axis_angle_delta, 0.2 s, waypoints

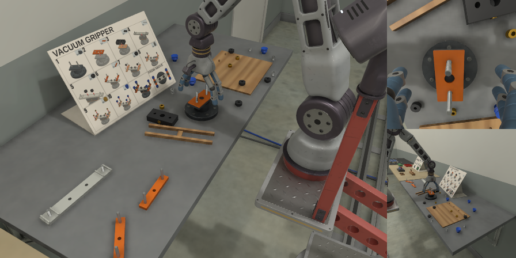R 712 -69 84, 0 0 -100, 99 -13 0, 126, tips 18 -73 147, 18 72 147, -18 72 147, -18 -73 146. Base. Camera 270 809 750, 36 -67 -65, -88 -47 0

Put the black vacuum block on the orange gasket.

position: 2.2 2.5 2.3; rotation: 0.00 0.01 1.00 2.8; thumb: 0.0 0.0 0.0; index: 0.0 0.1 0.0; middle: 0.0 0.1 0.0; ring: 0.0 -0.1 0.0
base: 0.0 0.0 0.0
